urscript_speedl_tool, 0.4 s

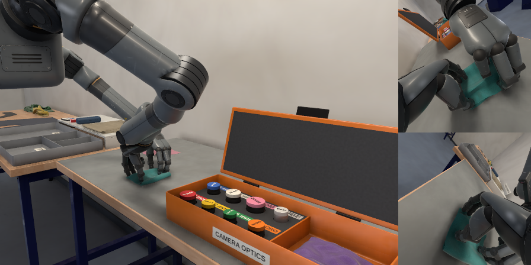R -223 378 1053, 9 99 14, -65 -4 76, 52, tips 17 13 124, 27 82 125, 6 82 125, -13 40 67. L -158 377 1113, -4 100 -7, -64 3 77, 53, tips 17 -12 124, 27 -82 125, 6 -82 125, -13 -40 66. Camera 397, 0 21 98, 100 0 0

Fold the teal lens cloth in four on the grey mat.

speedl(in_tool([-0.002, -0.011, -0.001, 0.00, 0.00, 0.00]), a=5) # right
rq_move(64) # right
set_thumb([0.001, -0.011, -0.002]) # right
set_index([0.000, 0.000, 0.000]) # right
set_middle([0.000, 0.000, 0.000]) # right
set_ring([0.000, 0.000, 0.000]) # right
speedl(in_tool([0.000, -0.012, 0.001, -0.02, 0.01, 0.00]), a=5) # left
rq_move(82) # left
set_thumb([0.000, 0.000, 0.000]) # left
set_index([0.000, 0.000, 0.000]) # left
set_middle([0.000, 0.000, 0.000]) # left
set_ring([0.000, 0.000, 0.000]) # left
